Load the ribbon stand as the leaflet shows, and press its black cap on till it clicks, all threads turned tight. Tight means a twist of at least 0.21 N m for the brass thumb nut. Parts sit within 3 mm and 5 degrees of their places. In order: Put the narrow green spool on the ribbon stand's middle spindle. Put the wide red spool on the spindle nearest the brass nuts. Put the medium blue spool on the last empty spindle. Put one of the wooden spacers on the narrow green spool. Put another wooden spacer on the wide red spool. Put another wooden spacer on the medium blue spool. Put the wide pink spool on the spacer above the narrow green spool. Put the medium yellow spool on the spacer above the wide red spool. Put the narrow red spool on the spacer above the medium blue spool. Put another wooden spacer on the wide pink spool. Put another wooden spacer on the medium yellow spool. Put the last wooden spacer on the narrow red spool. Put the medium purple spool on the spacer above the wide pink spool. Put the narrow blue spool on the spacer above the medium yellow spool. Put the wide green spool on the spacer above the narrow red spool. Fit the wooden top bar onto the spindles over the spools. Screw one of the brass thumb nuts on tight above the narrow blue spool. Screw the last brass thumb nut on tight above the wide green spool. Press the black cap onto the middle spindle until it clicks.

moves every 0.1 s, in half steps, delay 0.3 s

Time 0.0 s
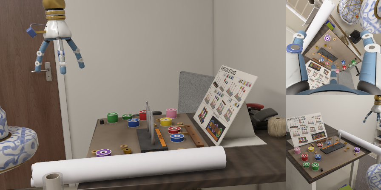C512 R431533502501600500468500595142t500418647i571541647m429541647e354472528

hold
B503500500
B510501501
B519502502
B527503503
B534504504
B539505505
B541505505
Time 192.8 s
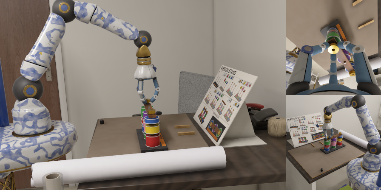C512 R499579575502600500547499412027t500479647i519510647m482511646e424484565

R500500497500606500500t500502498i498501498m500500499
R499500498500608500500t500498498i501503498m497502499
R500500500500592500500i503503499m496503499
R500500500500514500500t500498499
R500500500500434500500i503500501m498501500
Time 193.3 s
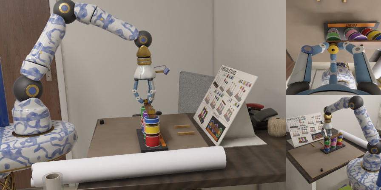C512 R499579575502600500448501415027t500478647i518511646m481511647e423485570

R499498498498398501500t500499501i502499501
R500498500497390500500t500498501i502499501
R501500502499392498500m500500501
R500500500500392500500
R499498498498392501500
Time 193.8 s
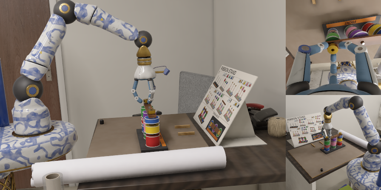C512 R499579575501600500464500407034t500476646i522513646m478513646e423484569

R500498500498392501500
R500500500498392501500
R500500500498392501500
R500500500498390501500
R500500500498392501500
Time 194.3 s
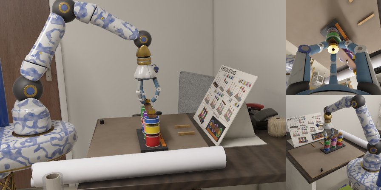C512 R499579575502600500554499416036t500474646i522513646m478513647e424484564

R500498500498392501500
R500498500498392501500
R500500500498392501500
R500500500498392501500
R500498500498392501500
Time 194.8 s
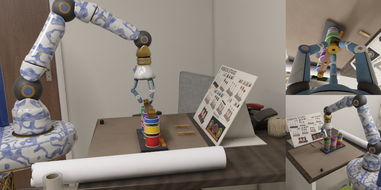C512 R499579575502600500600498504035t500474646i522513646m478513647e425483560

R500498500498392501500
R500500500498392501500
R500500500498392501500
R500500500498390501500
R500500500498390501500t500502500i498499500m503498500
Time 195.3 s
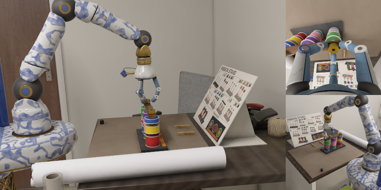C512 R499579575502600500547499589035t500474646i522513646m478513647e426483555

R502500499498392501500t500504500i496498500m505497500
R500498500498400501500
R500498500500438500500t500500501i499500500m502499499
Rt500502499i495497498m506497497
R500500500500498500500t500506497i491495496m510495495
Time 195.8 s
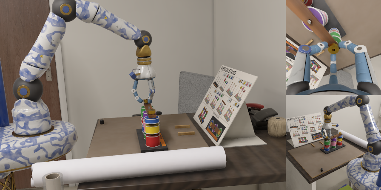C512 R499579575501600500446501584032t500476646i521512646m480512647e427484550

Ri491495496m510494495
R499500498500508500500t500504499i494497497m508496497
R499500498502546499500t500503499i493497497
R500498500502588499500t500504499
R500500500502606499500i492496497m509495496
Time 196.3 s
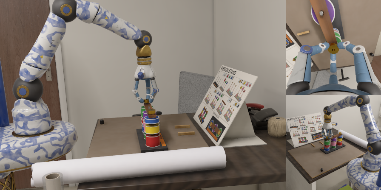C512 R499579575501600500425501567025t500479645i518510646m482510646e428484549

R500500500502608499500
R499498498503608500500
R499500498503608500500
R500500500500610500500t500504498
R500498500500608500500
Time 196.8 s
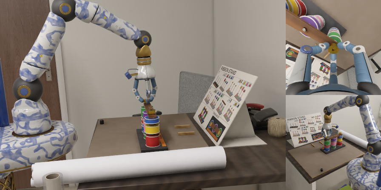C512 R499579575502600500493500600025t500479646i518510646m482510646e426483553

R500500500502608499500m508494496
R499500498502610499500i491497496
R499498498502608499500
R500500500502608499500
R500500500502608499500
